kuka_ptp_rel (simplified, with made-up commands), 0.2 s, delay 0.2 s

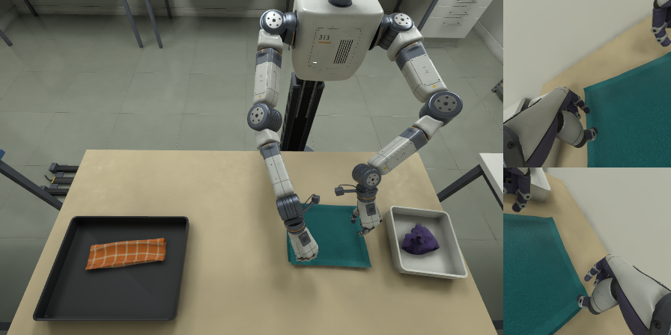R joints 61 7 -50 30 61 -46 -26, 762 -107 71, 2 0 -100, 82 57 2, 18, tips 14 24 124, 15 70 126, 6 44 74, -10 40 66, -21 39 59. L joints 77 20 -107 73 41 -61 93, 671 104 70, 2 1 -100, -96 -28 -2, 18, tips 15 -23 124, 16 -70 126, 6 -43 74, -10 -40 66, -21 -39 59. Torso joints 777. Base. Camera 1004 -307 992, -54 1 -84, -1 100 2

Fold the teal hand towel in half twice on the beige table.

R: PTP_REL {A1 -0.48, A2 -0.27, A3 1.19, A4 -0.20, A5 3.28, A6 -1.15, A7 -10.61}
R: GRIP(18.3)
L: PTP_REL {A1 -0.41, A2 -0.41, A3 -0.65, A4 4.30, A5 -1.17, A6 -5.44, A7 7.00}
L: GRIP(18.7)
